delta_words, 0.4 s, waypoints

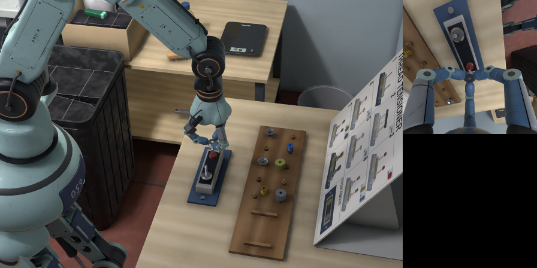R -20 1104 1185, 0 100 -1, -48 1 88, 18, tips 0 -18 132, 15 8 132, -14 8 132. Base. Camera 1182, -3 67 74, 100 4 0

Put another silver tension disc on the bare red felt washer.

R down 9 close 14t500502498i497498499m502498499 B500500500
